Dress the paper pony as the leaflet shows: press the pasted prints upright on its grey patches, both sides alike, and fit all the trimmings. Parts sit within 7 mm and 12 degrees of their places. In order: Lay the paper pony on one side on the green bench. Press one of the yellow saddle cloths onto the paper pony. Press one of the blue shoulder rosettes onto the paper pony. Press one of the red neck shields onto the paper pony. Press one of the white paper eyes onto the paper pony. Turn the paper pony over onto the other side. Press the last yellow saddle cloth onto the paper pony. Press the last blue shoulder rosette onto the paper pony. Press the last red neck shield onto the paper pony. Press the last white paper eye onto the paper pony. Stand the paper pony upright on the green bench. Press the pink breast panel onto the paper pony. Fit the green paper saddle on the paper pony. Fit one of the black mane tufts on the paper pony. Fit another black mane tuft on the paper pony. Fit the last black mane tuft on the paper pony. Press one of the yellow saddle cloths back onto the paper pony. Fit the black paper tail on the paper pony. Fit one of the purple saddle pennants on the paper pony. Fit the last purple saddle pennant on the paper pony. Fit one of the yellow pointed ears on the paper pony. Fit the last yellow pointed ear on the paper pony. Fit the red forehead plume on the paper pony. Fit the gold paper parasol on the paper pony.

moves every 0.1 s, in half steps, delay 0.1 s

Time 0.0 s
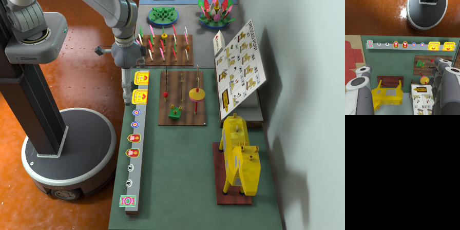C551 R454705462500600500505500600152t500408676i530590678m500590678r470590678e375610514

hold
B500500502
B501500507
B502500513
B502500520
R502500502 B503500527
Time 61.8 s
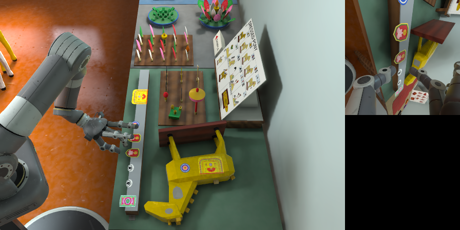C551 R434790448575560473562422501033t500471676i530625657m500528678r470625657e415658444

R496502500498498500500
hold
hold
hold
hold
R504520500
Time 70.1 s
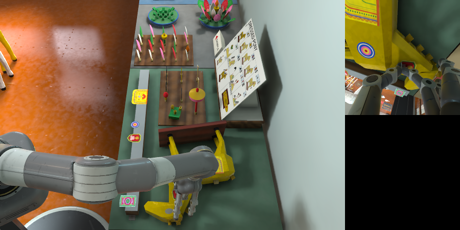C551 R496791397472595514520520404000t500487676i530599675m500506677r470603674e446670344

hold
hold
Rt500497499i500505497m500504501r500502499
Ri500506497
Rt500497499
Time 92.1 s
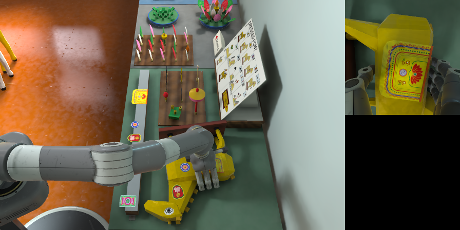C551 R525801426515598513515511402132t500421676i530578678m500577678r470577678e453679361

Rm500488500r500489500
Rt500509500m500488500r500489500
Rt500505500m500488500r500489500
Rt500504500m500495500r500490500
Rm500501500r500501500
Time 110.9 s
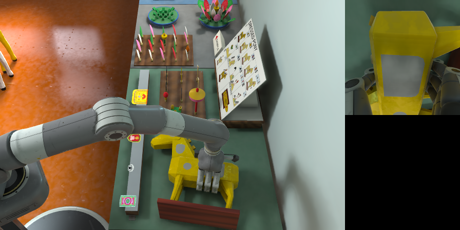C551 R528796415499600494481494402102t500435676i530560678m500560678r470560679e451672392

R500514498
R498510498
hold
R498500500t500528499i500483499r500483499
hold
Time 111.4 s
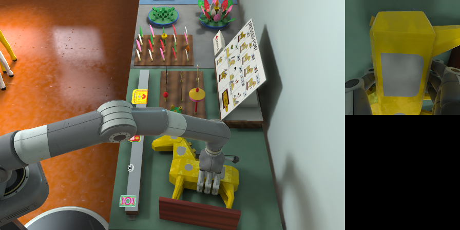C551 R528801415497599489481489402102t500434676i530559678m500560678r470560678e452678394

hold
R500502498t500524500i500491500m500483500r500491500
Rt500516502i500498501m500490501r500498501
Rt500498504i500523500m500502503r500523500
Rt500484503i500543492m500519502r500543493
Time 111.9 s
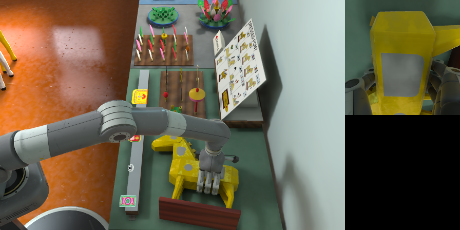C551 R528801416497599489481488403103t500434676i530562679m500561679r470562678e452678394

Rt500476500i500556480m500523500r500556481
Rt500478497i500538483m500520498r500537483
Rt500488498i500523486m500514497r500521486
Ri500510493r500510492
Rt500497499
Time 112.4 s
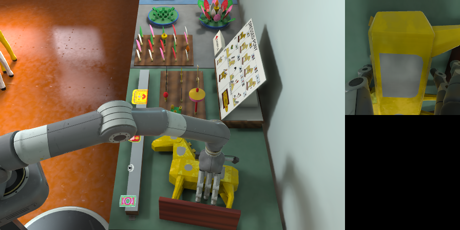C551 R528801415498599489481489402152t500410677i530621660m500587679r470620661e452678394

R500494502t500502499i500502498m500496500
R500470504t500510499m500488500
R498442508t500511499m500488500
R495420512t500510499m500489499
R489414522498496498500t500508500m500489500
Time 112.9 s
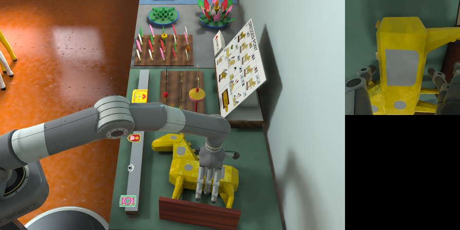C551 R528792416498599489481489402135t500419676i530624657m500577678r470624657e451673394

R470430545492486496500t500507500m500489500
R449454572488476491500t500507500m500488500
R438472587486470489500t500507500m500488500e457444558
R434478589484470489500t500507500m500488500e455454560
R434480589484470489500t500508500m500488500
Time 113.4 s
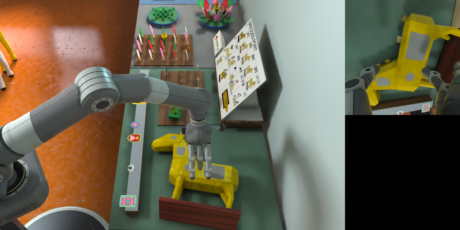C551 R517778433508598482499482402107t500429676i530625657m500560678r470625657e441655403

R432482589484468489500t500509500m500488500
R432484589484468489500t500509500m500488500
R434486587486468489500t500509500m500488500
R434488587486468491500t500510500m500488500e449484558
R432490587484468491500t500510500m500488500e451492558
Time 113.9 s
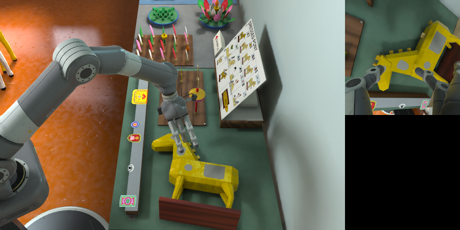C551 R498773457526593474525468409078t500441676i530625657m500542678r470625657e426646421

R432490589486468489500t500509500m500488500
R432492589486468489500t500511500m500495500
R432496587486468491500t500511500m500495500
R434502587486468491500t500512500m500496500
R434504587486466489500t500512499
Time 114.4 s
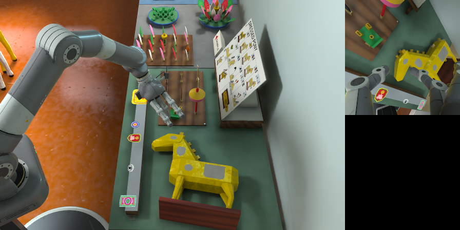C551 R480771481542586473548453425051t500455676i530625657m500530678r470625657e412645437

R434506587486466489500t500513499m500498500e450520550
R434510587486466491500t500503499i500499501m500495499e454528550
R436514585486466491500t500509498i500495505m500483495r500495504e452532550
R436518585486466489500t500502500i500501500m500499500r500501500e450536548
R434522585486466489500t500509498i500497502m500492497r500497502
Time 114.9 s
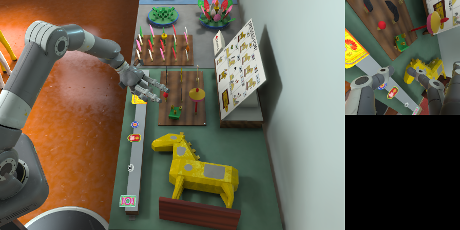C551 R462774505558579478563440451027t500468675i530623659m500518676r470622659e398651451

R436528585488466491500t500502501i500502498m500510502r500503498
R438532583488466491500i500503497
R440536581488466491500i500505496
R444540578488466491500i500505496
R451538568490470492500i500503497
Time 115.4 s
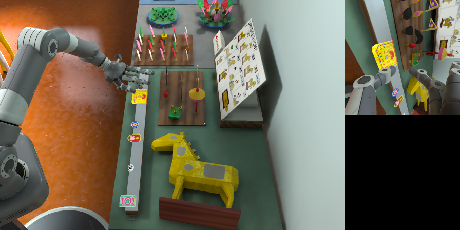C551 R445782528569571489569430481032t500471676i530623659m500526677r470625657e384665463

R457534558492476492500i500501499
R468526545494480494500i500502498
R479520531496486496500
R491510516500492498500
hold
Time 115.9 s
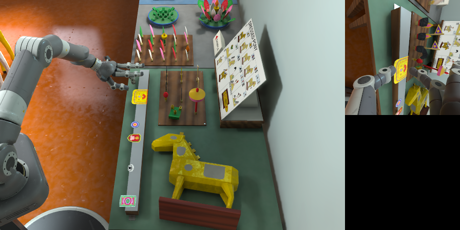C551 R436790541575567498567425499033t500471676i530623659m500527678r470624658e374678469

hold
hold
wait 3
R500502498
hold
hold
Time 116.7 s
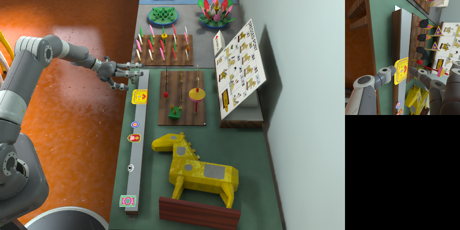C551 R436790541575567499567425499033t500471676i530623659m500527678r470624658e374678469

hold
R502518500
R506538500
R510544498
R514536499
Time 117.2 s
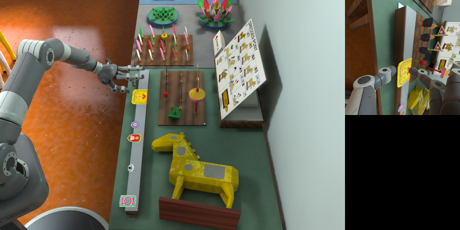C551 R437796541575567498567425499033t500471676i530623658m500527678r470624658e374681470

R520518499
R524502499
R520492501e522496495
R514490501e514494497
hold
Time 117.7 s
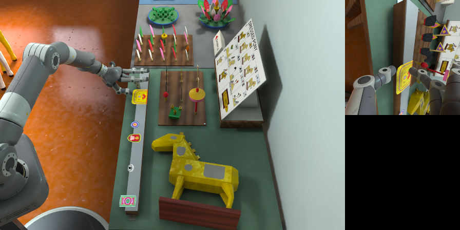C551 R442798541575567499567425499033t500471676i530623658m500527678r470624658e378686470

hold
R500498498
hold
Rt500504500i500502498m500497501
R500500500t500505500m500496501
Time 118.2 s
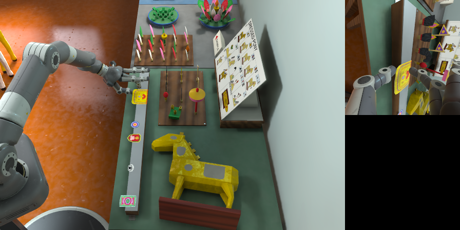C551 R442798541575567499567425499033t500471676i530623658m500527678r470624658e378685470

Rt500505500m500496500
Rt500505500i500502498m500494500
Rt500505500m500494500
Rt500505500m500495500
Rt500505500m500494500
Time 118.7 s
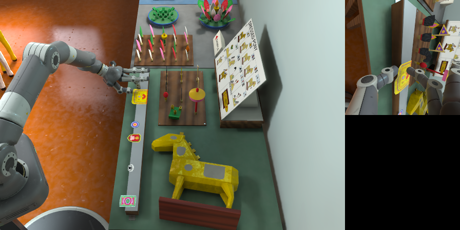C551 R442798541575567499567425499018t500478676i530622659m500519678r470624658e378685470

Rt500505500m500494500
Rt500505500m500494500
Rt500505500m500494500
Rt500505500m500494500
Rt500505500m500494500
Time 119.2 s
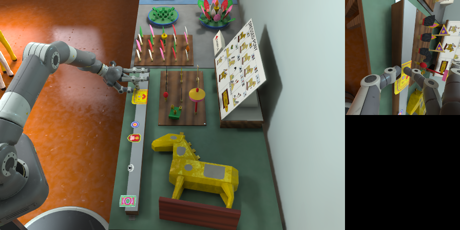C551 R442798541575567499567425499003t500485676i530622660m500511678r470624658e378685470

Rt500505500
R498498498508502494500t500502499m500496498
R498498496517502487500t500507497i500500499m500488494r500498502
R496500494521502481500t500512494i500496503m500480490r500494505
R494498492525504477500t500514493i500493506m500478489r500490508
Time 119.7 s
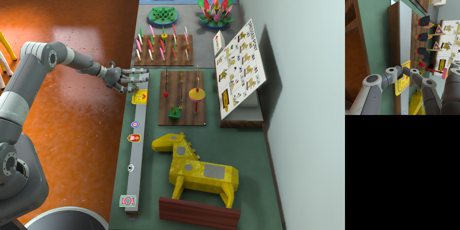C551 R442797541579562503562422492000t500487676i530620661m500508678r470623659e376684470

R492498490527504477500t500515493i500494505
R492496490527504475500i500495503r500492506
R494498490527508475500i500495503r500492505
R494500492527510475500r500492505
R494502492527510475500i500501499r500492505
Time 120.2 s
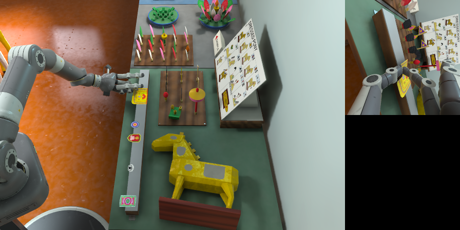C551 R442797539590541512543416468000t500488676i530605672m500506678r470609669e363689472

R494502492525512475500r500492505
R494502492523512477500r500492504
R494500492521510481500
R494496490515508485500
R494492490509506488500t500515493r500496502
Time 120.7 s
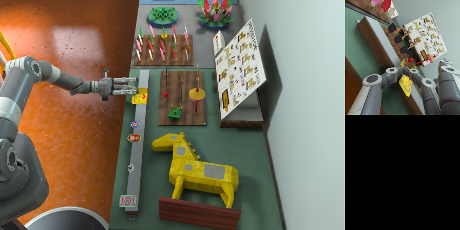C551 R441797538597521511523419446000t500488676i530602674m500506678r470598675e355703473

R494486490504506490500
R497478488502506492500
R495472488500504492500
R495464486500504492500m500482490r500499500
R497456484t500517493m500481489
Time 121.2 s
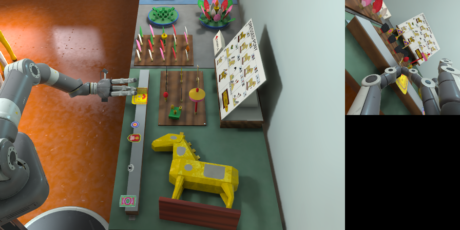C551 R441793536599513508515419443000t500486676i530602674m500505678r470595676e352707473

R499464478e496456502
R499456480494500502500
R501446476490498508500
R509434478485496513500
R519424483481494519500
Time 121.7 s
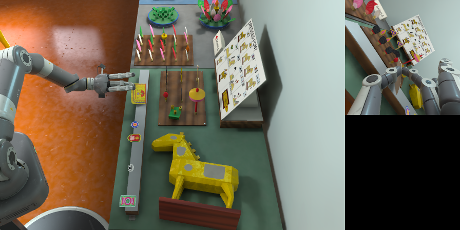C551 R441780530598516508518417447000t500487676i530602674m500505677r470594676e350691472

R537416488485500519500
R554412492489506518500
R566412493491508518500
R567412489491506520500
R565412481491502520500
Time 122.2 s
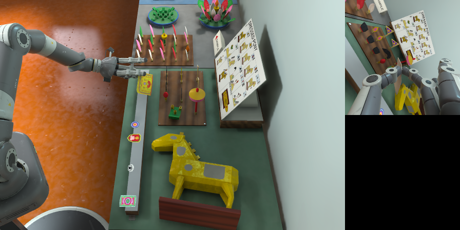C551 R454757528594534504532415457000t500487676i530602674m500505677r470594676e361662466

R565412475491498522500
R565416469491494524500
R566418459491492524500
R564422449491486526500
R561430443493482528500
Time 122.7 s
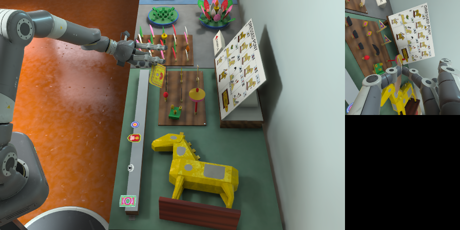C551 R471735519585553504551420468000t500487676i530602674m500505677r470594676e376639450

R557440435493478528500
R551450430493474526500
R545462430493472524500
R541472430493472524500
R537482434495474520500e532472423
